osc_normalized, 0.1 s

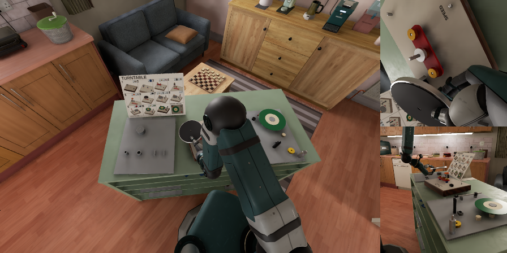R 342 411 141, 43 90 6, 21 -4 -98, 6, tips 16 38 123, 26 59 125, 11 59 124. Base. Head 32 58. Camera -1 210 903, 45 28 -85, 53 -85 0

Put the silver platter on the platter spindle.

[0.000, 0.000, 0.000, 0.000, 0.000, 0.000, 1.00, 0.000, 0.000, 0.000, 0.000, 0.000, 0.000, 0.000, 0.000, 0.000, 0.000, 0.000, 0.000, 0.000, 0.000]
